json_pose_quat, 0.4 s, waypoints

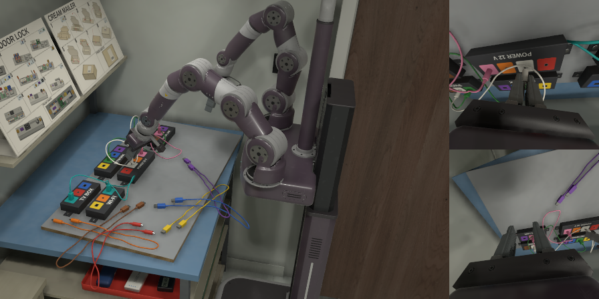R 335 -261 207, 25 -2 -97, 9 100 1, 36. L 578 4 87, 43 -17 -89, 43 90 4, 11. Base. Camera -18 1512 1074, 14 -85 -51, -98 -19 6
{"right": {"position": [0.335, -0.261, 0.207], "rotation": [0.127, 0.046, 0.991, -0.003], "gripper": 0.036}, "left": {"position": [0.578, 0.004, 0.087], "rotation": [0.234, 0.217, 0.947, -0.035], "gripper": 0.011}, "base": [0.000, 0.000, 0.000]}

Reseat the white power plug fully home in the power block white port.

{"right": {"position": [0.335, -0.260, 0.207]}, "left": {"position": [0.570, 0.009, 0.085], "rotation": [0.235, 0.217, 0.947, -0.035], "gripper": 0.001}}
